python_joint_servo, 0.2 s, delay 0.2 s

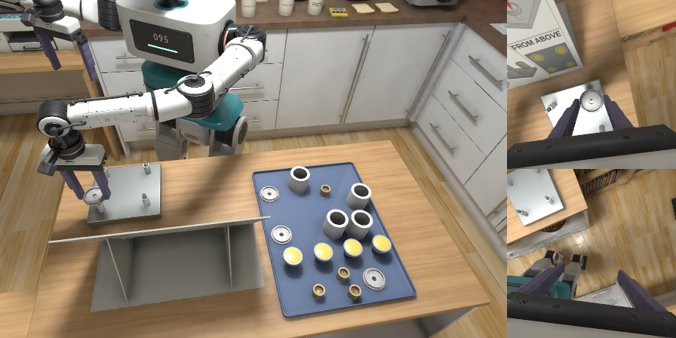R joints 111 69 -71 136 -56 109 -106, 259 -259 232, 0 0 -100, 0 -100 0, 128. L joints 93 0 -89 51 92 -93 74, 563 0 102, 0 0 -100, 38 -92 0, 58. Torso joints 364. Base. Camera 928 560 837, -63 -20 -75, -35 93 5
right.servo_j([1.936, 1.204, -1.248, 2.374, -0.973, 1.910, -1.844])
right.gripper.move(0.128)
left.servo_j([1.628, -0.001, -1.558, 0.889, 1.607, -1.618, 1.285])
left.gripper.move(0.058)
torso.move(0.364)
base.move(0.000, 0.000, 0.000)

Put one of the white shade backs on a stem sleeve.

right.servo_j([1.935, 1.205, -1.248, 2.375, -0.975, 1.909, -1.844])
left.servo_j([1.615, 0.001, -1.569, 0.894, 1.605, -1.601, 1.287])
left.gripper.move(0.048)
